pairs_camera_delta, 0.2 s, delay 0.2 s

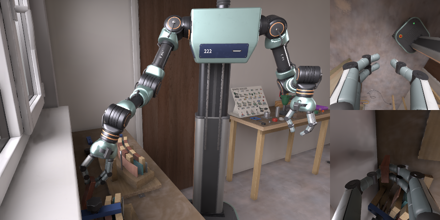R -246 238 692, -38 93 1, 78 31 54, 12, tips 0 -14 144, 12 15 146, -12 15 147. L 567 86 874, 0 97 25, -61 -20 77, 23, tips 0 21 145, 12 -19 146, -12 -19 146. Base. Camera 1320, -1 -97 -25

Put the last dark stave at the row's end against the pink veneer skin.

R: position x=+6 y=-14 z=+0 rotation rx=+0.0 ry=+0.5 rz=+0.1 grip=-12 thumb thumb_x=+0 thumb_y=+14 thumb_z=-6 index index_x=+0 index_y=-13 index_z=-5 middle middle_x=+0 middle_y=-14 middle_z=-5 | L: position x=+0 y=+0 z=+0 rotation rx=+0.0 ry=+0.0 rz=+0.1 grip=+1 thumb thumb_x=+0 thumb_y=+1 thumb_z=+0 index index_x=+0 index_y=+0 index_z=+0 middle middle_x=+0 middle_y=+0 middle_z=+0
